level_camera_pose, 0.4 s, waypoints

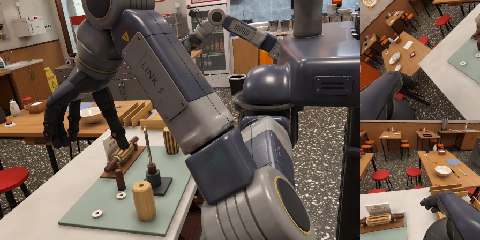R -35 218 1196, -38 83 -41, -73 0 69, 96, tips 15 -12 123, 21 106 124, 4 106 125, -13 107 122, -28 104 102. L -167 193 456, 1 100 0, 90 0 -44, 96, tips 15 12 123, 21 -106 124, 4 -106 125, -13 -107 122, -28 -104 102. Base. Camera 581, -4 36 93, 99 12 0
R491554549462583459427500569096t500500500i500500500m500500500r500500500l500500500 L458548364501600500590500456096t500500500i500500500m500500500r500500500l500500500 B500500500

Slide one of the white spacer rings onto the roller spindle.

R492554549461583460427499568096 L459548364500600500590500456096 B521542500
